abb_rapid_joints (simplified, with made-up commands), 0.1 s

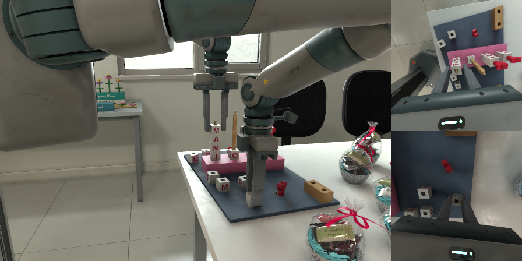R joints 99 34 -124 125 -101 62 114, 466 -160 816, -1 0 -100, -38 -92 0, 28. L joints 107 25 -112 116 97 -70 -23, 512 78 935, 0 -1 -100, 94 -35 0, 41. Torso joints 686. Base. Camera 20 -628 1151, 49 83 -26, 86 -51 0
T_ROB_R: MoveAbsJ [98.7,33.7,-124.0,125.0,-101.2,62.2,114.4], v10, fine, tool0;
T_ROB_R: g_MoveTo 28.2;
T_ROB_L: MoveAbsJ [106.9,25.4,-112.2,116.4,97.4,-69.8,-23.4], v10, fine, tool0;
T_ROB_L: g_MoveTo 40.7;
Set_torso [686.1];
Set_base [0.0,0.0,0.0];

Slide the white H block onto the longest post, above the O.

T_ROB_R: MoveAbsJ [101.5,33.2,-123.2,125.4,-97.8,62.7,113.9], v150, fine, tool0;
T_ROB_R: g_MoveTo 0.8;
T_ROB_L: MoveAbsJ [107.2,25.3,-112.0,116.6,97.6,-70.1,-23.3], v20, fine, tool0;
